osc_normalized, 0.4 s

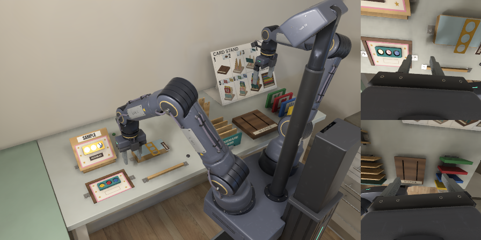R 365 -377 230, 0 0 -100, 0 -100 0, 110. L 433 345 73, 0 1 -100, -17 -99 -1, 48. Base. Camera -367 803 932, 60 -54 -59, -65 -76 2

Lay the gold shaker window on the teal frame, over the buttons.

[0.000, 0.000, 0.000, 0.000, 0.000, 0.000, -1.00, -0.002, -0.529, 0.017, 0.000, 0.000, 0.000, 0.13, 0.000, 0.000, 0.000]
